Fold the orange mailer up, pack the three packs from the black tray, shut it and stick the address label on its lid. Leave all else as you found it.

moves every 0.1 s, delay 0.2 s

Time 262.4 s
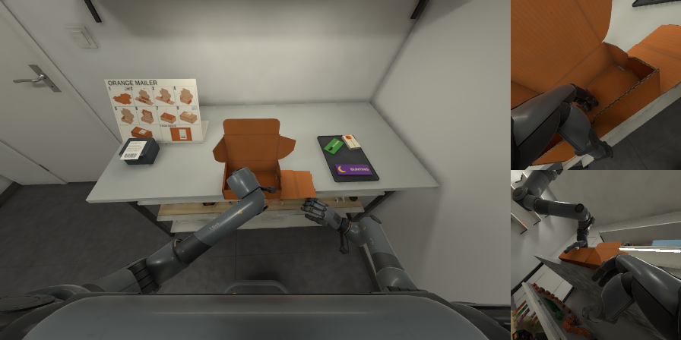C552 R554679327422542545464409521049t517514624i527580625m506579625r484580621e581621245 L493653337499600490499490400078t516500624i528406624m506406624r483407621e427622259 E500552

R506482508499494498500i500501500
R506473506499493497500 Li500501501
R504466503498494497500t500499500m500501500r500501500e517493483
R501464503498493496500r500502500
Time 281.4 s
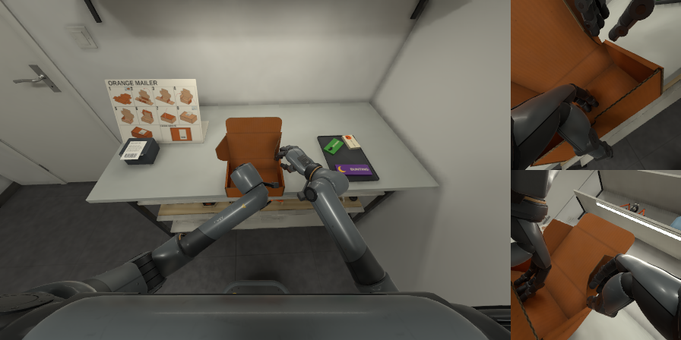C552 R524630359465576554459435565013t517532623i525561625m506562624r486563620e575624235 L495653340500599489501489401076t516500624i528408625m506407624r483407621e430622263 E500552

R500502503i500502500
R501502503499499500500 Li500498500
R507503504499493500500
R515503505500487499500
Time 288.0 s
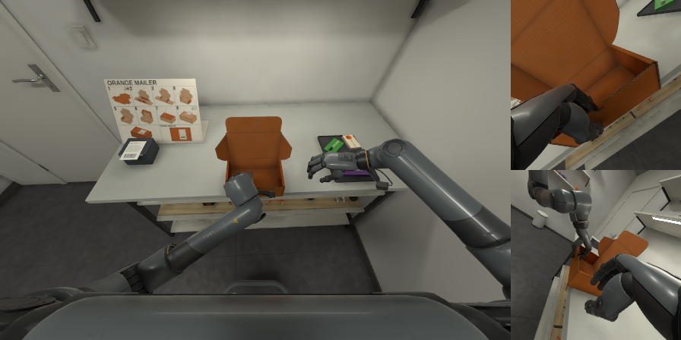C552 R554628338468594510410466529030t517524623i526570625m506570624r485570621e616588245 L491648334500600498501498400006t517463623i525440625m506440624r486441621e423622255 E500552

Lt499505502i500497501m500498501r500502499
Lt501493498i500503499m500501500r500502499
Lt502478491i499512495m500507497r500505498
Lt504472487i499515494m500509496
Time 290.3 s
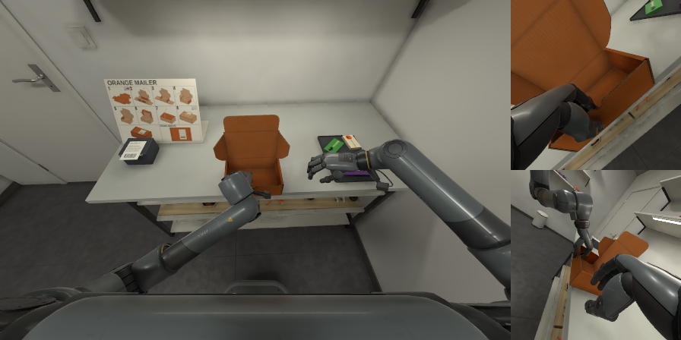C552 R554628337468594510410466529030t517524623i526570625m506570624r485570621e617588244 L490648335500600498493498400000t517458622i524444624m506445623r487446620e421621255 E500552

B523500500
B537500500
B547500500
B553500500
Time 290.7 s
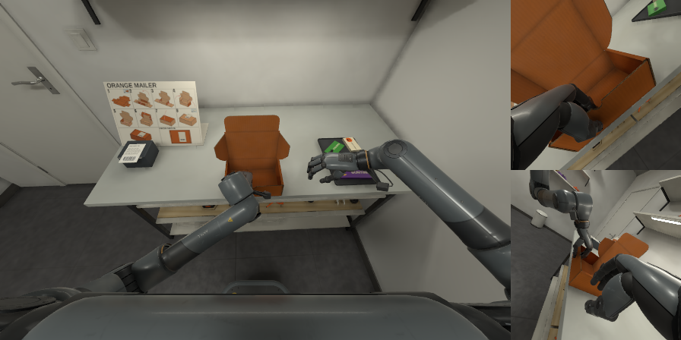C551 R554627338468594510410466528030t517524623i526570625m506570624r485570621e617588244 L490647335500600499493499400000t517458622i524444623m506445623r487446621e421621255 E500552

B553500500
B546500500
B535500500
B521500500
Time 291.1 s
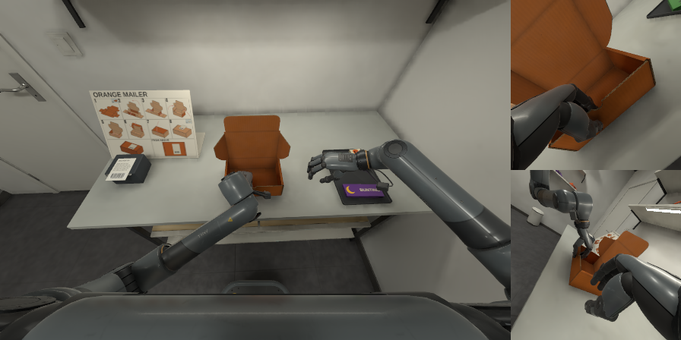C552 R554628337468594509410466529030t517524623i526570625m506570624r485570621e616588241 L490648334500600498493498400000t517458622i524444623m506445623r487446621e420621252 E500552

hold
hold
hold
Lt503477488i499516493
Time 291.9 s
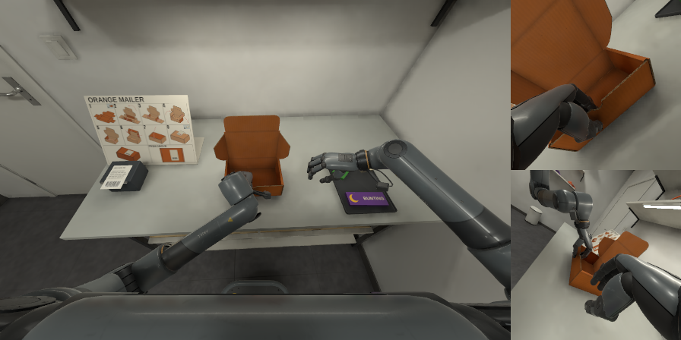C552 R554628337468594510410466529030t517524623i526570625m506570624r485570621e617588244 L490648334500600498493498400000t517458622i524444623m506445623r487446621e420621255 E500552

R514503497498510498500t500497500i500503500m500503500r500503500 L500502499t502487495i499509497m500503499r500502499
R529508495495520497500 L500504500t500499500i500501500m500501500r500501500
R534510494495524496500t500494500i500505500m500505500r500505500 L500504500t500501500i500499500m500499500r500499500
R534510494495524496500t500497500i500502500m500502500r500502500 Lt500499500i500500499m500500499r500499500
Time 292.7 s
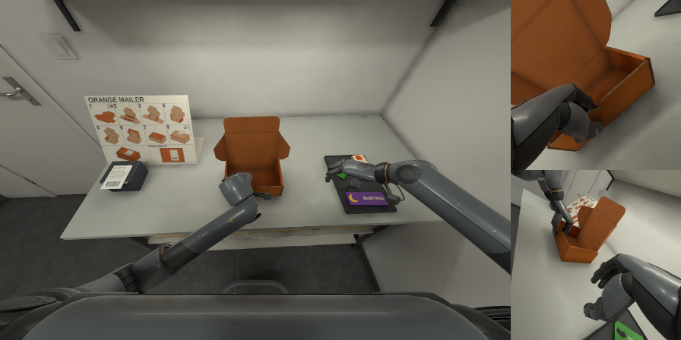C552 R574633334480597511432478570042t517517623i526576625m506576624r485576621e621579229 L490649334500600498493498400001t517460622i525442623m506443623r487445621e420621255 E500552

R534509495495524496500t500493500i501507500m500507500r499507500 L500462502502494500500t500513501i501488501m500490501r499492500
R534510495495524496500t500498500i500502500m500502500r500502500 L499457502t500510502i501493501r499491500
R534510496495524495500t500493500i501506500m500507500r499507500 L499470504500507500500
R534510496494524495500t500498500i500501500m500502500r500501500 L499488505500519500500t500503501
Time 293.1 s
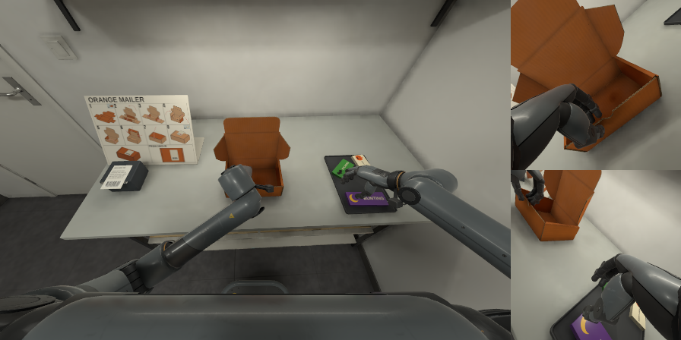C552 R589637331490599508461488591052t517513623i527581625m506581625r484581621e621574221 L490637335500600500499500400018t517469622i525434624m506436624r486438621e423622257 E500552

R534510495494524495500t500493500i501506500m500507500r499507500 L498496507500525500500e477490507
R532509496495522495500i500505500 L497498507500526500500t500501500
R520506498497513497500 L497499507500526500500
R507503499499505499500 L497499507500526499500t500501500m500499500r500499500
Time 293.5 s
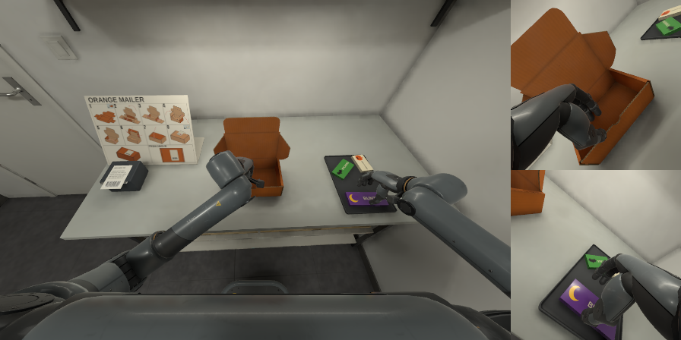C552 R604641329498600502495498600062t517507623i527586625m506587625r484586621e619579216 L489631337500600500471500404026t517474624i525432624m506432625r486432621e419619261 E500552

L495498507501526498500
R499500500 L492498507502525497500t500501500
L487499507502525497500
L483500506502525497500
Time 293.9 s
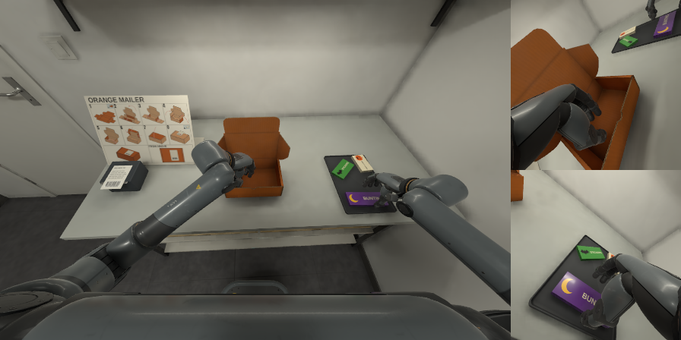C552 R608642328500600501504499600068t517505623i527589625m506589624r484589621e617582215 L488631340501600501436502423027t517475623i525432624m506431625r485431621e410614264 E500552

L476499502503524495500
L468499497504521493500
L456499493504518492500
L447499492503514491500t500501500i500499500m500499500r500499500e474487471
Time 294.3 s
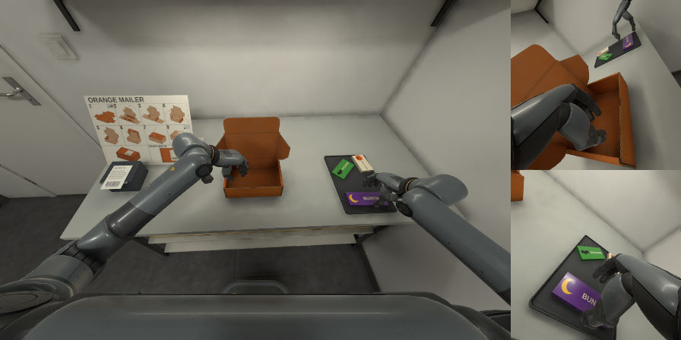C552 R608642328500600500503500600068t517505623i527589625m506589624r484589621e617582215 L479630342508600504413509452027t517475623i525432624m506431625r485431621e400607265 E500552

L443498492503508491500e479491467
L443497492503504491500i500498500
L444495491503500490500i500499500
L448494492502498491500
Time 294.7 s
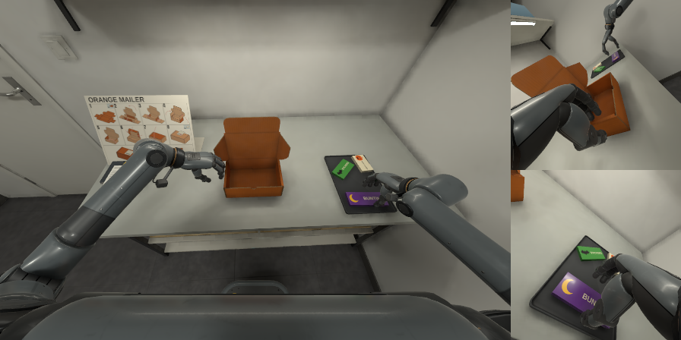C552 R608642328500600501503499600068t517505623i527589625m506589624r484589621e617582216 L458629339522597508408524469029t517476623i526431624m506431625r485430621e388601253 E500552

L467497495501498495500
L488500498
L498501500499500500500
hold
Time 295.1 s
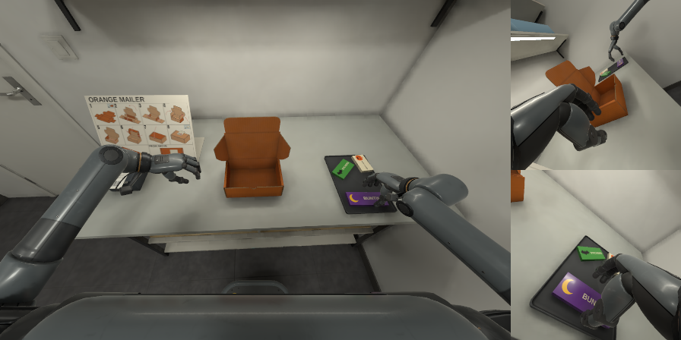C552 R608642329500600501503499600068t517505623i527589625m506589624r484589621e618582216 L441627337533594512411535469029t517476623i526430624m506430625r485430621e385599241 E500552

hold
R501516502500499500500
R503531505500498500500
R503529505500498500500
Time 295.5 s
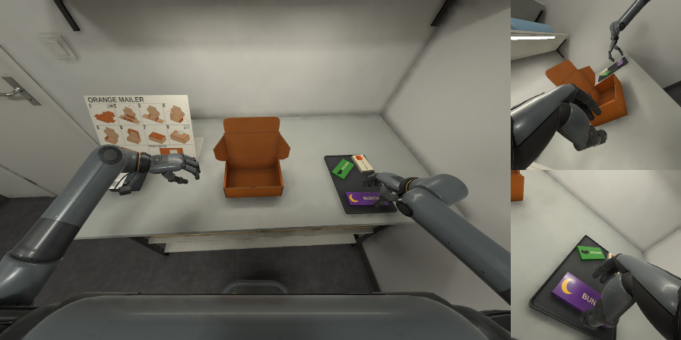C552 R608642328500600500503500600068t517505623i527589625m506589624r484589621e617582216 L441627337532594512411534469029t517476623i526430624m506430625r485430621e384599241 E500552

R502520502
R500510500
hold
hold
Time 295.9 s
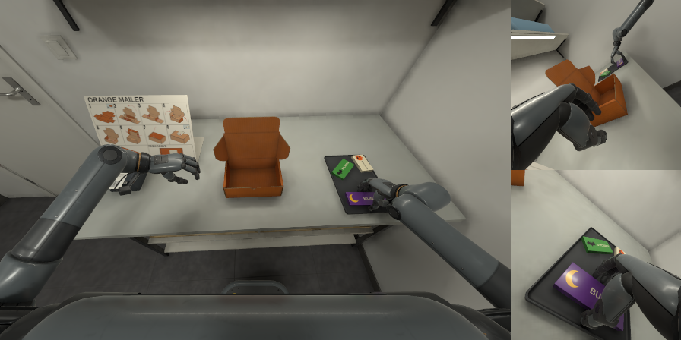C552 R609654330500600500501500600068t517505623i527589625m506589624r484589621e616587218 L441627336532594511411534469029t517476623i526430624m506430625r485430621e384599240 E500552

Rt500505500i500498500m500497500r500497500
Rt500510500i499493500m500491500r501491500
Rt500513500i499489500m500488500r501488500
Rt500505500i499489500m500489500r501490500
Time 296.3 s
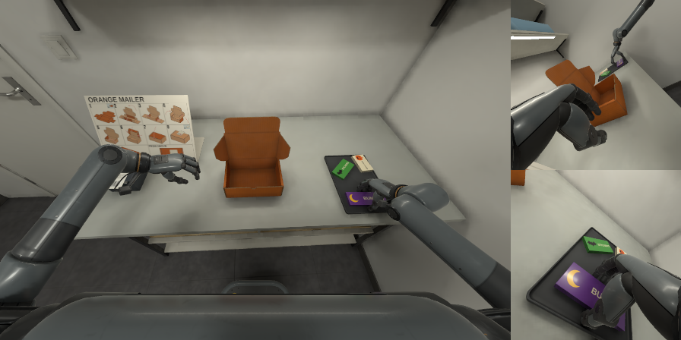C552 R609654330500600500501500600065t517507623i527588625m506588624r484588621e616587218 L441627337532594511411534469029t517476623i526430624m506430625r485430621e384599241 E500552

Rt500501500i500501500m500501500r500500501
Rt501511499i500499499m500501499r500499500
Rt501522498i500495499m500499499r500499500
Rt502526496i499488499m500494499
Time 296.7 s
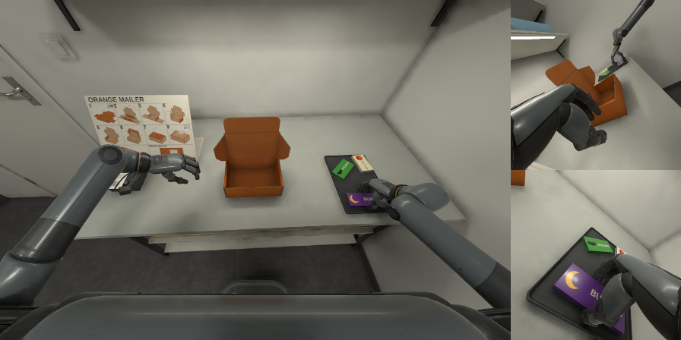C552 R609654330500600500501500600056t517509623i527582625m506581625r484581621e616587218 L441627337532594511411534469029t517476623i526430624m506430625r485430621e384599241 E500552

Rm500493499
Rt501524496i499485499m500491499
Ri499485498r500496499
hold
hold
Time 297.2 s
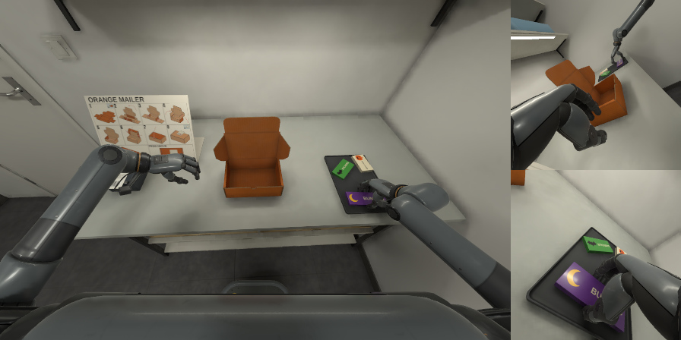C552 R609654330500600500501500600052t517514623i527582625m506582624r484582621e616587218 L441627337532594511411534469029t517476623i526430624m506430625r485430621e384599241 E500552

R500480500500501500500
R498462500500502500500
R489463501500505500500
R478474504500508500500
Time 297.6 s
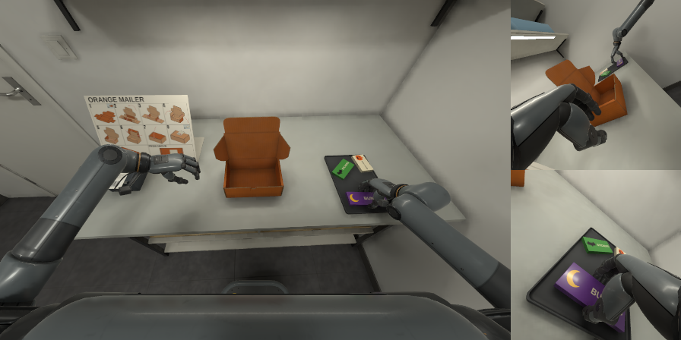C552 R609651330500600500502500600052t517513624i527581625m506581625r484581621e616586218 L441627336532594511411534469029t517476623i526430624m506430625r485430621e384599241 E500552

R465481507500510500500
R454485509499510500500
R449487510500509500500
R447489509500508500500
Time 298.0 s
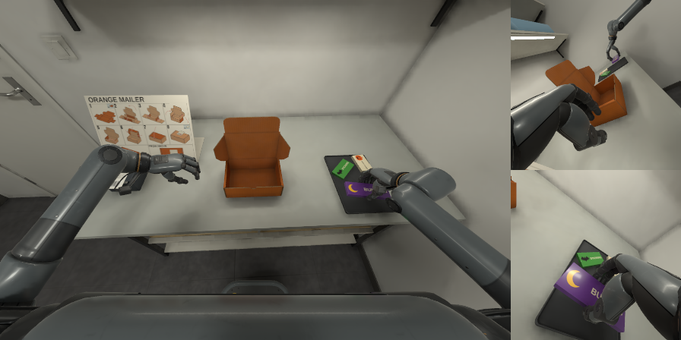C552 R599638332500600501513499599052t516513624i527581625m506581625r484581621e616587219 L441627337532594511411534469029t517476623i526430624m506430625r485430621e384599241 E500552

R446491508500507500500
R446493508500507500500
R446495508500507500500
R446496507500507500500
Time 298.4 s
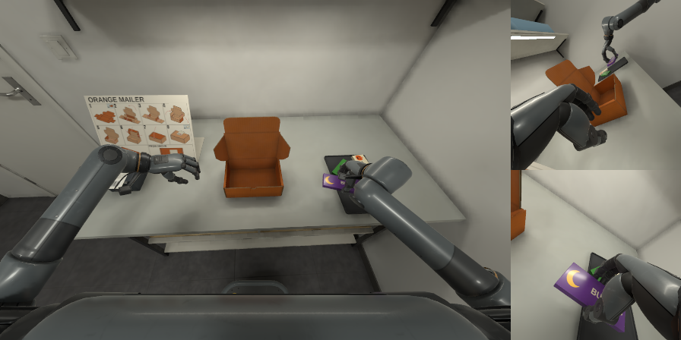C552 R576633336500600500526500597052t516513624i527581625m506581625r484581621e612597232 L441627337532594511411534469029t517476623i526430624m506430625r485430621e384599241 E500552

R446496505499508500500
R445496504499507500500e467518540
R445498501500504500500e467514536
R446499499e467511531
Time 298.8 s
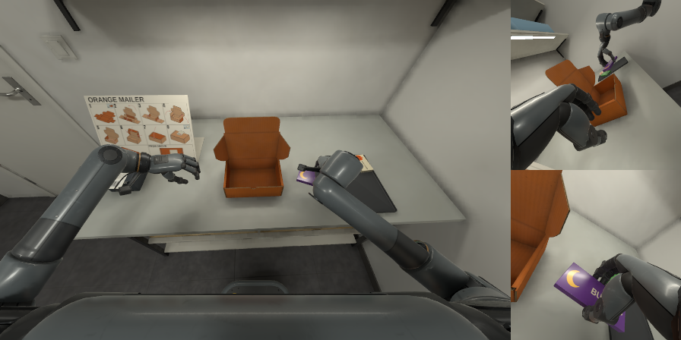C552 R552631339500600500537500593052t516513624i527581625m506581624r484581621e600607250 L441627337532594511411534469029t517476623i526430624m506430625r485430621e384599241 E500552

R446499498e465509528
R447499500500498501500e464507526
R450500503500492501500e472502523
R454501507500485500500
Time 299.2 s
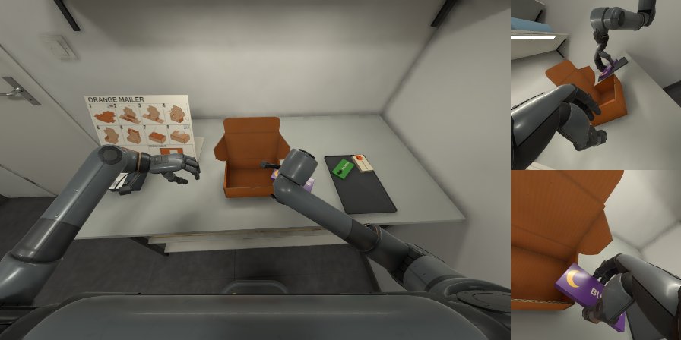C552 R528631339501600500541500591052t516513624i527581625m506581624r484581621e585613265 L441627337532594511411534469029t517476623i526430624m506430625r485430621e384599241 E500552

R460503511500481500500
R465505515500481501500
R469508521500481501500
R474510523500482501500
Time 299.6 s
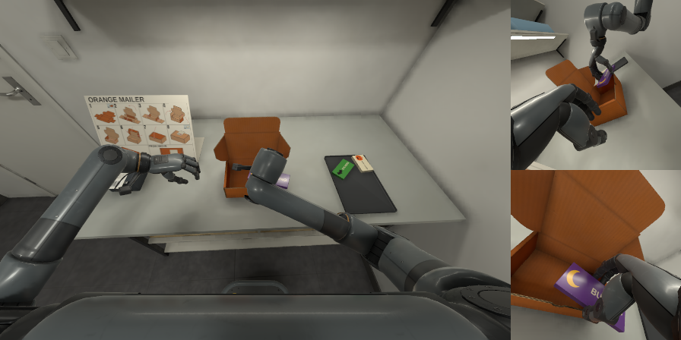C552 R507631343501600500523500597052t516513624i527581625m506581624r484581621e575612274 L441627337532594511411534469029t517476623i526430624m506430625r485430621e385599241 E500552

R485507515500489501500
R496502505500496501500
hold
hold
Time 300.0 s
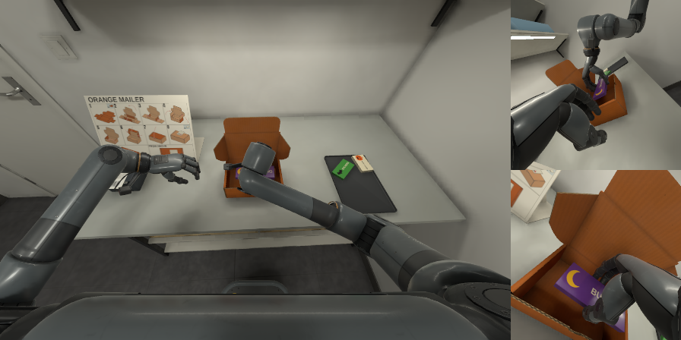C552 R496635350501600500500500600052t516513624i527581625m506581624r484581621e571609280 L441627337532594511411534469029t517476623i526430624m506430625r485430621e385599241 E500552

hold
Ri499487499
R500501501
R501500501
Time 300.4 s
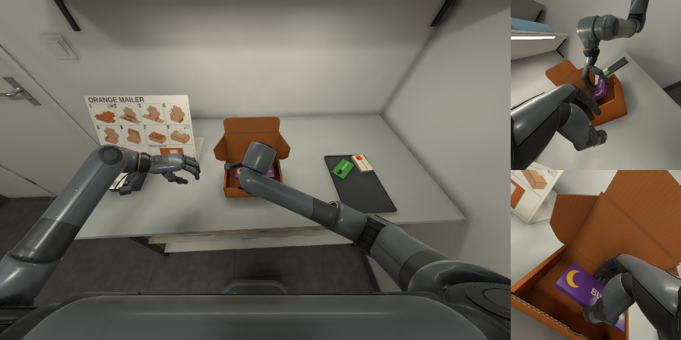C552 R496635351500600500498500600052t516513624i527581625m506581624r484581621e572609280 L441627337532594511411534469029t517476623i526430624m506430625r485430621e384599241 E500552

hold
hold
hold
R500518500t502531493i499484497m500491498r500496500e503501497
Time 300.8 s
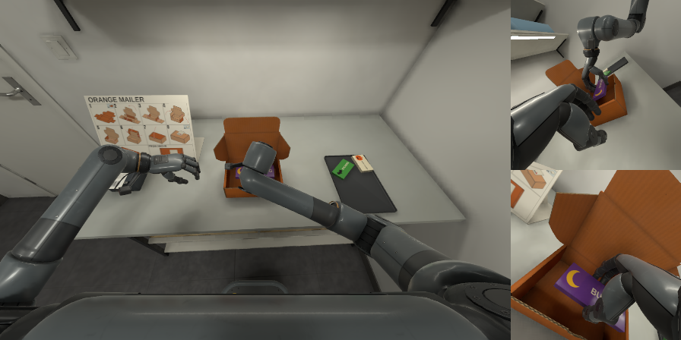C552 R496635351500600500498500600052t516513624i527582625m506582625r484581621e572609280 L441627337532594511411534469029t517476623i526430624m506430625r485430621e384599241 E500552

R500534500t503532492i499483497m500490498
R500536500
R500531499
R500524499
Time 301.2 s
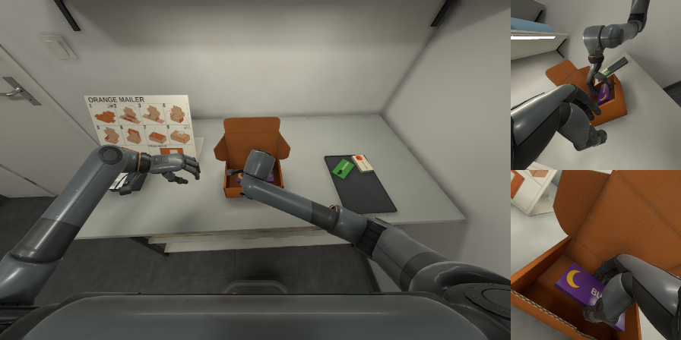C552 R496642351500600500498500600051t516514623i527581625m506581624r484581621e573610279 L441627337532594511411534469029t517476623i526430624m506430625r485430621e385599241 E500552

R500517500t502524496i499487499m500492499r500496500
R500509500t501508500i500496500m500497500r500499500
Rt500499500i500501500m500501500r500501500
Rt500499500i500501500m500501500r500502500
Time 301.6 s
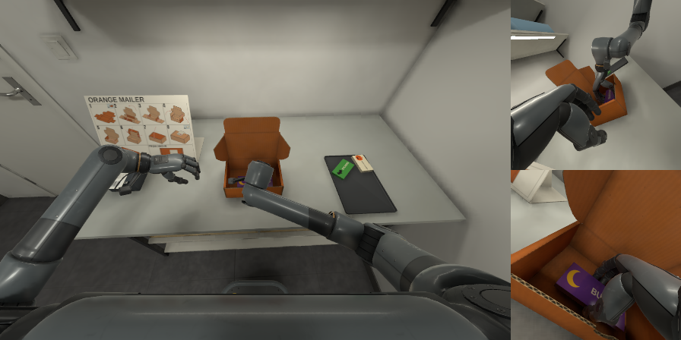C552 R496653351500600500498500600051t516514623i527582625m506582624r484581621e572612276 L441627337532594511411534469029t517476623i526430624m506430625r485430621e385599241 E500552

Rt500499500i500502500m500502500r500502500
Rt500499500i500502500m500502500r500503500
Rt500494500i501506500m500506500r500505500
Rr500504500
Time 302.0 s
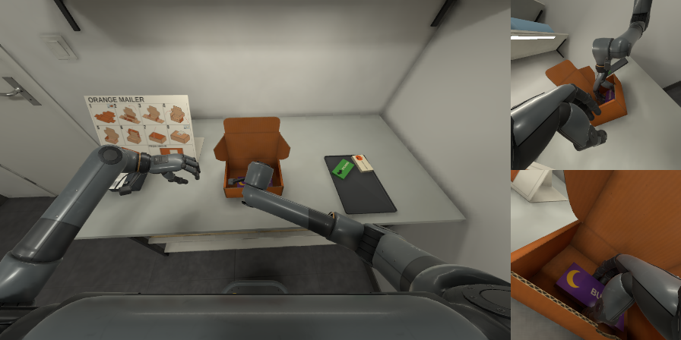C552 R496654351500600500498500600057t516510624i527584625m506584625r484583621e572613276 L441627337532594511411534469029t517476623i526430624m506430625r485430621e385599241 E500552

Rt501496500i500502500m500502500r500502500
Rt501500500i500498500m500499500
R500496500
R500476500t500501500
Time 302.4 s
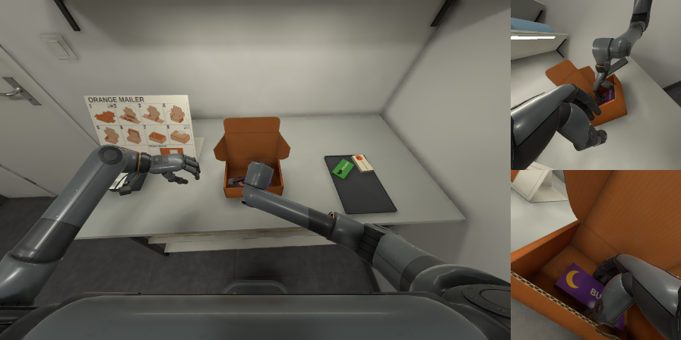C552 R496654351500600500498500600066t517506624i527588625m506588625r484587621e572613276 L441627337532594511411534469029t517476623i526430624m506430625r485430621e385599241 E500552

R501456499e503492511
R505453494500504500500e502493509
R512460488500510499500e501498502
R526473481500517499500e506504491
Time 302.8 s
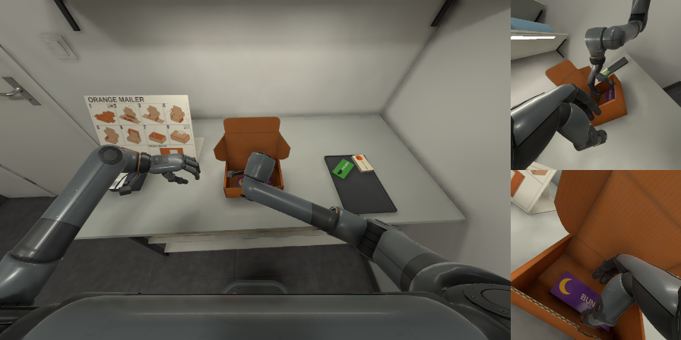C552 R496641351500600500499500600064t517506624i527586625m506587625r484587621e573611278 L441627337532594511411534469029t517476623i526430624m506430625r485430621e385599241 E500552

R540485476500521500500e513508481
R549493480500522500500e518508477
R553497487499521500500e520505477
R555500493499513499500e527499476
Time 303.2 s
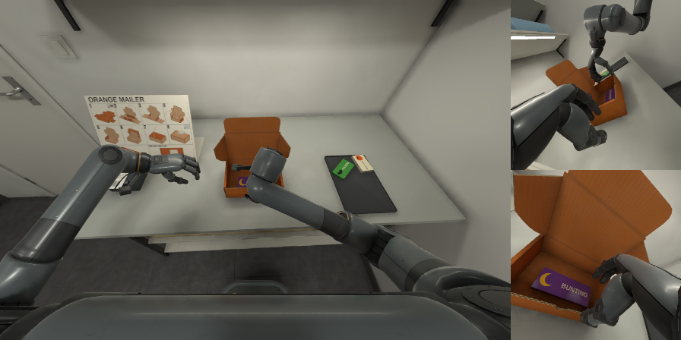C552 R507631343500600501521499598064t517506624i527586625m506587625r484587621e576612274 L441627337533594511411534469029t517476623i526430624m506430625r485430621e385599241 E500552

R556501498500505499500e534494473
R555501501e535490472
R554501503499498500500i500501500e534487473
R552502506499489499500e538481471
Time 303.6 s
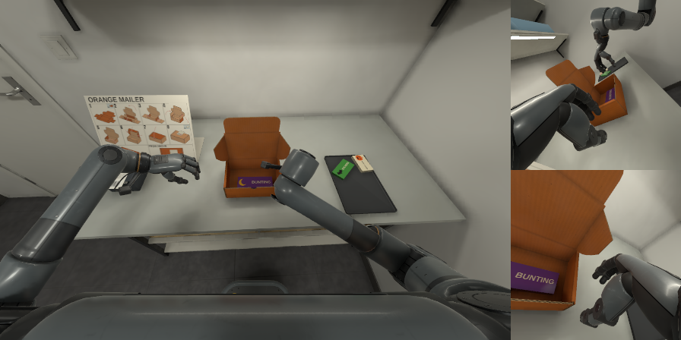C552 R534631340500600501540500591064t517506624i527586625m506587625r484587621e588612263 L441627337532594511411534469029t517476623i526430624m506430625r485430621e385599241 E500552

R549504508500479499500t500499500i500502500m500501500r500501500
R547504511500474500500i500501500
R545504514500474500500t500498500i500501500m500502500r500502500
R544506517500474500500i500501500r500501500
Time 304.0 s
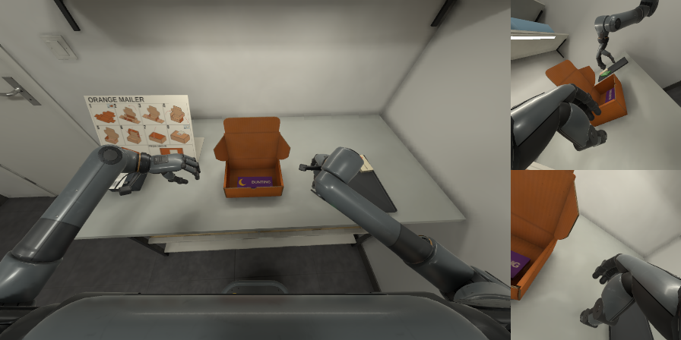C552 R554632342500600500524500597064t517506624i527587625m506587625r484587621e604604250 L441627337533594511411534469029t517476623i526430624m506430625r485430621e385599241 E500552

R543507519500474500500t500498500i500502500m500502500r500502500
R542508522501474501500r500501500
R541509525501474501500t500498500r500502500
R541509528500475500500i500501500m500501500r500501500
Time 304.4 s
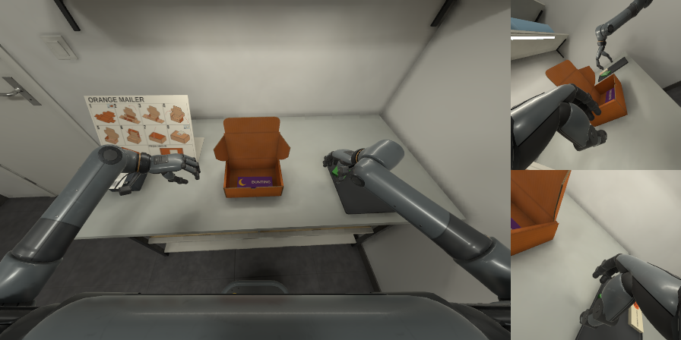C552 R576635350501600499479501598068t517504624i527589625m506589625r484589621e616590244 L441627337532594511411534469029t517476623i526430624m506430625r485430621e384599241 E500552

R539509531500475500500i500501500m500502500r500501500
R536511533501474500500t500499500r500501500
R530510532501476500500i500501500m500501500
R517506520501485500500
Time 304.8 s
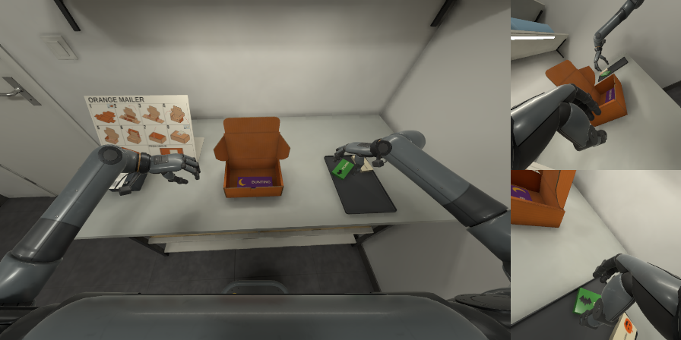C552 R593640362500600500443501582071t517503624i528590625m506591625r483591621e618582254 L441627337532594512411534469029t517476623i526430624m506430625r485430621e384599241 E500552

hold
R501500499500499499500
hold
hold
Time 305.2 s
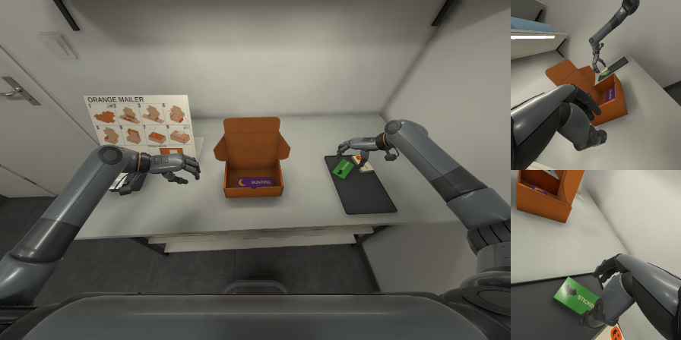C552 R599642369500600500429500570072t517503624i528591625m506591625r483591621e612583266 L441627336532594511411534469029t517476623i526430624m506430625r485430621e384599240 E500552

R498510496500499500500
R496518491500498500500
R497520493
R500517498
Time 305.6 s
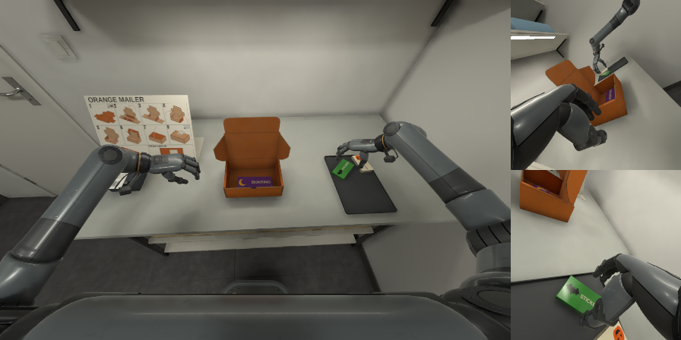C552 R599645368500600500428500569072t517503624i528591625m506591625r483591621e612584266 L441627336532594511411534469029t517476623i526430624m506430625r485430621e384599240 E500552

R500516500
R500513500
R500507500
hold
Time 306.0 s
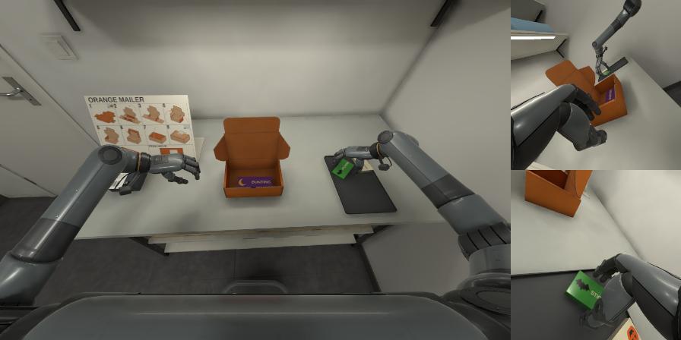C552 R598652367500600500427500569072t517503624i528591625m506591625r483591621e611587266 L441627337532594511411534469029t517476623i526430624m506430625r485430621e384599241 E500552

R500500499
Rt500502500i500498500m500497500r500498500
Rt500508500i499492500m500492500r501492500
Rt500511500i499489500m500488500r501489500
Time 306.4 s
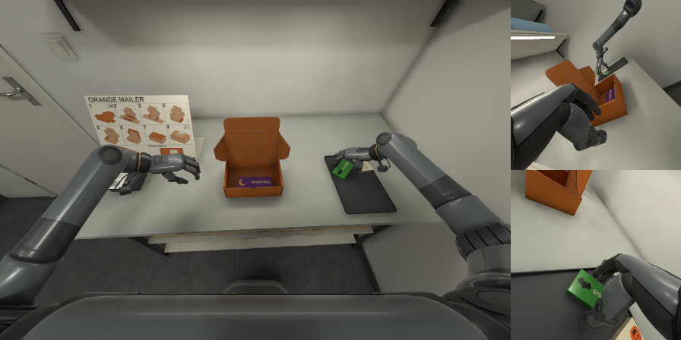C552 R598654367500600500427500569072t517503624i528591625m506591625r483591621e610588266 L441627337532594511411534469029t517476623i526430624m506430625r485430621e384599241 E500552

Rt500511500i499489500m500488500r501489500
Rt500510500i499489500m500489500r501489500
Rt500499500i500500499m500500499r500494500
Rt501508499i500497499m500499499
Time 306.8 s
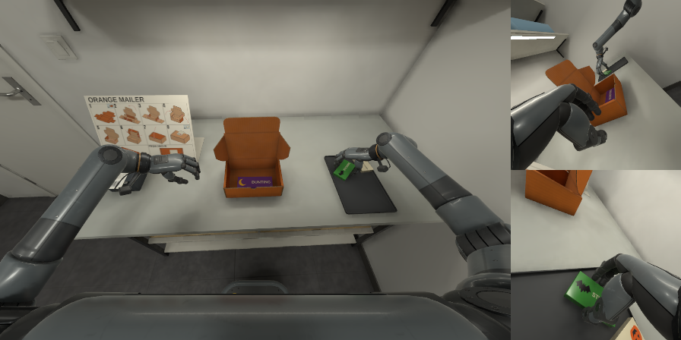C552 R598654367500600500427500569053t517511624i527580625m506580625r484580621e610588266 L441627337532594511411534469029t517476623i526430624m506430625r485430621e384599241 E500552

Rt501516498i500495499m500498499r500498499
Rt501510499i500497500m500499500r500499500
Rt500506500m500497500
Rt500502500i500497500m500497500r500499500
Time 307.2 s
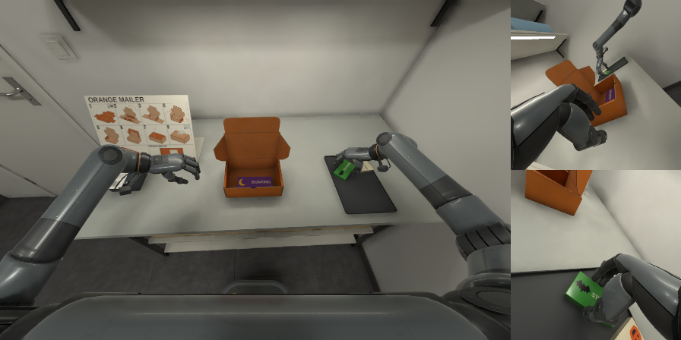C552 R598653367500600500427500569050t517513623i527579624m506580624r485576621e610588266 L441627337532594511411534469029t517476623i526430624m506430625r485430621e384599241 E500552

Rt500504500i500495500m500495500
Rr500499500
R501500500
R501484499
R500468499500502500500t501506499i500495499m500496499r500499500
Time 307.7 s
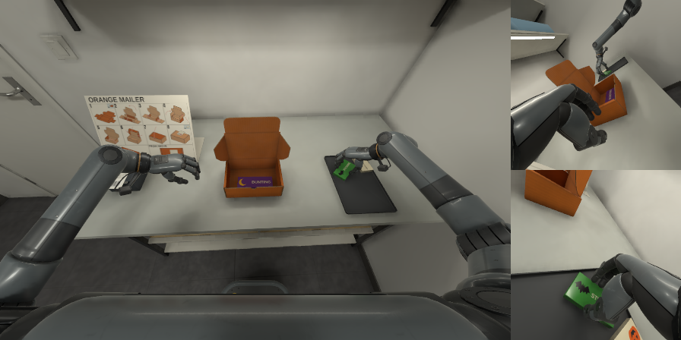C552 R598653367500600500427500569043t517517623i526576625m506577625r485574621e611588266 L441627337532594511411534469029t517476623i526430624m506430625r485430621e385599241 E500552

R497468498500509500500t501506499i500495499m500496499
R494480495500515500500t500506499
R493489494500514500500t499497501i500503501m500501501r500501500
R496495497t499495501
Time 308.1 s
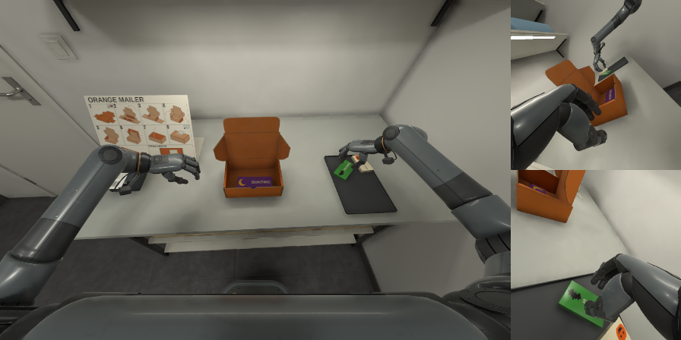C552 R597642366500600500434500575031t517524622i526570624m506572624r485574621e614584263 L441627337532594511411534469029t517476623i526430624m506430625r485430621e384599241 E500552

R499499500500502501500
Rm500501500
hold
hold
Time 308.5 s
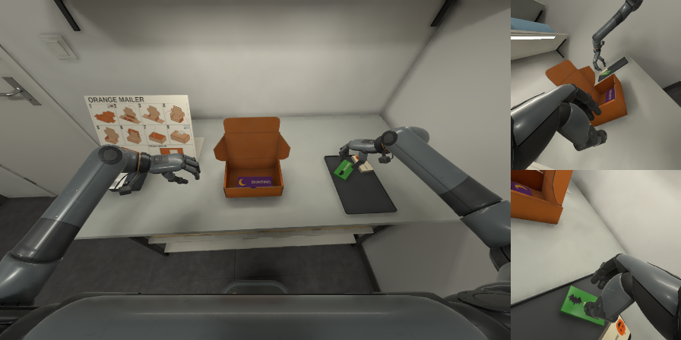C552 R596640365500600500442500581037t516520623i526574625m506573625r485574621e616582259 L441627337532594511411534469029t517476623i526430624m506430625r485430621e384599241 E500552

R501500500500499500500t500497500i500503500m500503500r500502500
R503501501500497500500
R504502502500496500500t500495500i500505500m500505500r500505500
R504502502500496500500t500497500i500502500m500502500r500502500
